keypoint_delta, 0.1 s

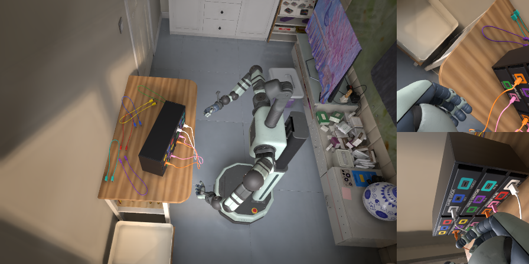R 137 1426 1090, -30 -44 -85, -79 62 -4, 13, tips 13 22 104, 13 58 105, 5 37 62, -8 34 55. L 84 1439 586, -20 19 96, 45 -86 26, 24, tips 12 -21 104, 18 -58 106, 3 -57 105, -10 -58 102. Base. Camera 1658, 5 83 55, 100 -5 0

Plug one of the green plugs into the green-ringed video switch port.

R517485561492548479501545486t500500500i499500500m500500500r500500500 L500500500498504498502496501t500500500i500500500m500500500r500500500 B500500500
